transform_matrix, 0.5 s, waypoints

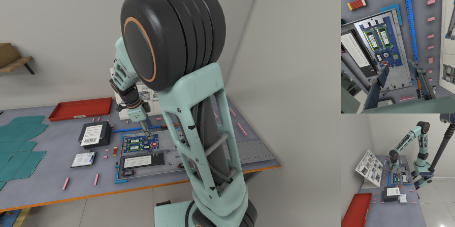R 424 171 871, 0 -23 -97, 100 0 0, 65. Base. Camera 1 124 1383, 71 -10 -69, -14 -99 0
matrix: -0.004 1.000 -0.003 0.424 0.973 0.003 -0.232 0.171 -0.232 -0.003 -0.973 0.871; gripper: 0.065
base: 0.000 0.000 0.000

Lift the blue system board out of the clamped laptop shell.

matrix: -0.005 1.000 -0.007 0.395 0.974 0.003 -0.228 0.285 -0.228 -0.008 -0.974 0.868
base: -0.001 0.000 0.000
